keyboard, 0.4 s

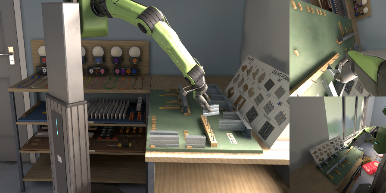R 297 467 1390, 59 80 -8, -13 19 97, 0, tips 14 42 124, 23 53 125, 6 53 125, -10 43 56. Base. Camera 579, 0 28 96, 100 0 0

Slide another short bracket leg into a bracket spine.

> d13 r4 w39 k6 e3 l6
